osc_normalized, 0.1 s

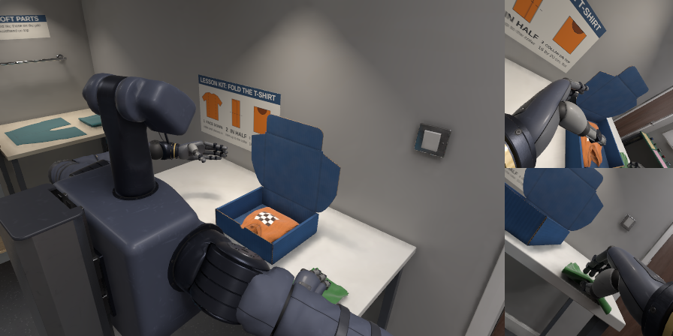R 410 -185 850, 69 11 -72, 71 11 70, 15, tips 15 31 124, 21 61 126, 4 62 125, -13 61 122, -28 63 110. L 538 332 1048, 12 -99 -10, -99 -12 -1, 96, tips 15 13 123, 21 -106 124, 4 -107 125, -13 -107 122, -27 -101 104. Base. Camera -213 -516 1549, 67 59 -44, 67 -75 1

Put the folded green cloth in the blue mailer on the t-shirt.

[-0.006, 0.000, -0.006, 0.000, 0.000, 0.000, 0.82, 0.006, 0.012, 0.000, 0.000, 0.000, 0.000, 0.000, -0.010, 0.000, 0.000, 0.000, 0.000, 0.000, 0.000, 0.000, 0.000, 0.000, 0.000, 0.000, 0.000, 0.000, -1.00, 0.000, 0.000, 0.000, 0.000, 0.000, 0.000, 0.000, 0.000, 0.000, 0.000, 0.000, 0.000, 0.000, 0.000, 0.000, 0.000, 0.000, 0.000]
